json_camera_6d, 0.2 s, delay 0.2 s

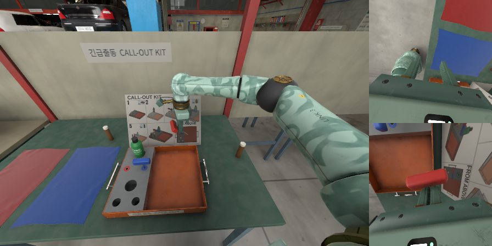R -22 27 579, -6 79 62, -22 -61 76, 5. L -534 203 271, 0 79 61, 0 -61 79, 50. Base. Head -20 38. Camera 559, 0 -79 -62
{"right": {"position": [-0.022, 0.027, 0.579], "rotation": [-0.974, 0.091, -0.206, -0.218, -0.612, 0.760], "gripper": 0.005}, "left": {"position": [-0.534, 0.203, 0.271], "rotation": [-1.000, -0.003, 0.000, 0.001, -0.612, 0.791], "gripper": 0.050}, "base": [0.000, 0.000, 0.000], "head": [-0.344, 0.663]}

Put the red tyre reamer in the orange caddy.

{"right": {"position": [-0.108, 0.051, 0.537], "rotation": [-0.880, -0.471, 0.066, 0.369, -0.589, 0.719], "gripper": 0.000}, "left": {"position": [-0.534, 0.203, 0.271], "rotation": [-1.000, -0.002, 0.000, 0.001, -0.612, 0.791], "gripper": 0.050}, "base": [0.000, 0.000, 0.000], "head": [-0.344, 0.663]}
